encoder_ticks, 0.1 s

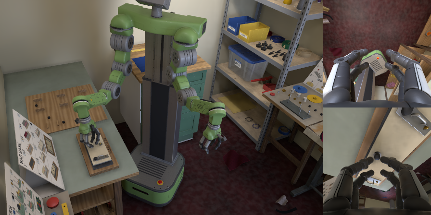R joints -3 4 45 64 133 144 -40, 547 -133 905, 3 17 -99, -98 17 0, 14, tips 18 -15 147, 18 15 147, -18 15 147, -18 -15 147. L joints 48 -28 80 65 111 159 -150, 325 472 945, 0 0 -100, 85 -52 0, 40, tips 18 28 147, 18 -28 146, -18 -28 146, -18 28 146. Torso joints 727. Base. Camera 1453 651 2031, -74 -31 -60, -41 91 4
2016,2098,2560,2780,3563,3687,1588,14,18,-15,147,18,15,147,-18,15,147,-18,-15,147,2600,1735,2958,2782,3306,3858,345,40,18,28,147,18,-28,146,-18,-28,146,-18,28,146,727,0,0,2048

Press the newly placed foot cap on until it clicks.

2016,2099,2559,2778,3563,3687,1588,4,18,-10,147,18,9,147,-18,10,147,-18,-10,147,2599,1735,2958,2782,3305,3858,345,40,18,28,147,18,-28,146,-18,-28,146,-18,28,146,727,0,0,2048
